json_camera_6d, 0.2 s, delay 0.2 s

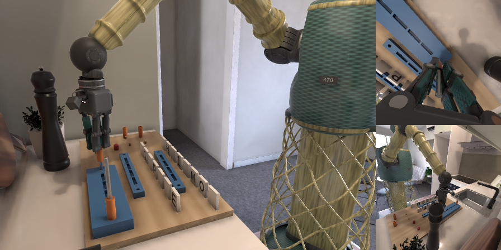R -245 47 705, 0 95 30, -80 -18 57, 12. Base. Camera 381, 0 -95 -30
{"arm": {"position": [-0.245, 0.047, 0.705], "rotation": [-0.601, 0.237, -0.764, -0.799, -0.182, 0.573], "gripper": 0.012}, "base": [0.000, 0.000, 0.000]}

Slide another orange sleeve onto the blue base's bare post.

{"arm": {"position": [-0.245, 0.074, 0.713], "rotation": [-0.601, 0.234, -0.764, -0.799, -0.182, 0.572], "gripper": 0.000}, "base": [0.000, 0.000, 0.000]}
